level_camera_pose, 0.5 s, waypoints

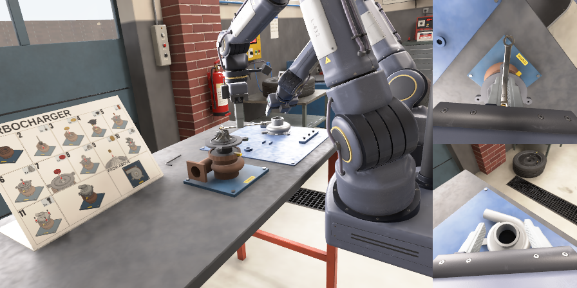R 226 306 1268, -10 64 76, 99 1 13, 70. L 45 231 866, 0 100 0, 4 0 -100, 10. Base. Camera 394, -3 32 95, 100 10 0
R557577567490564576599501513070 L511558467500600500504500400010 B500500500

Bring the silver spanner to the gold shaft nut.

L515556469500600500513500401000
